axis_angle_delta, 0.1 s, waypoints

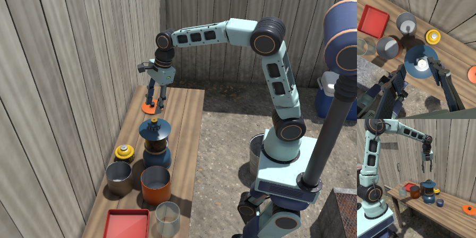R 547 15 370, 18 16 -97, 80 -60 5, 55. Base. Camera 147 981 1236, 22 -71 -67, -96 -29 -1

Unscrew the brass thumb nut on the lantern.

position: 0.6 -1.6 -4.2; rotation: -0.65 0.72 0.22 14.0
base: 0.0 0.0 0.0
